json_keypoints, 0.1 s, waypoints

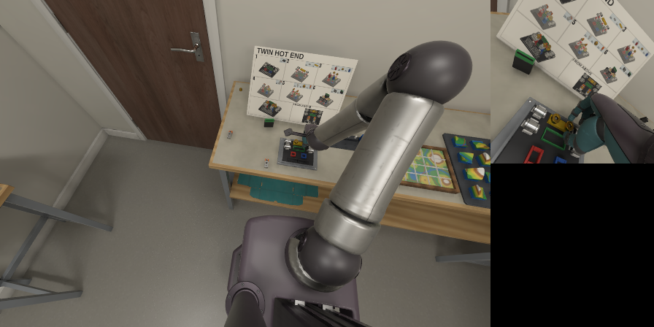R 541 -24 40, 5 -1 -100, 99 -11 5, 11, tips 14 29 124, 17 65 126, 6 44 74, -10 40 65, -21 40 59. Base. Camera 6 162 791, 46 7 -88, 14 -99 0
{"arm": {"points": [535.3, -22.8, 159.8, 526.3, -22.4, 39.2, 556.7, -25.9, 40.8], "thumb": [14.1, 28.9, 124.2], "index": [17.2, 65.1, 125.6], "middle": [6.2, 43.9, 73.8], "ring": [-10.1, 40.3, 65.5], "little": [-20.9, 39.8, 59.2]}, "base": [0.0, 0.0, 0.000]}

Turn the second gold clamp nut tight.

{"arm": {"points": [535.4, -22.8, 159.9, 528.2, -22.6, 39.3, 555.0, -25.7, 40.8], "thumb": [3.7, 32.6, 124.1], "index": [25.9, 61.5, 125.6], "middle": [6.1, 43.8, 73.8], "ring": [-10.1, 40.3, 64.6], "little": [-21.3, 39.8, 58.4]}, "base": [-0.2, 0.4, 0.000]}
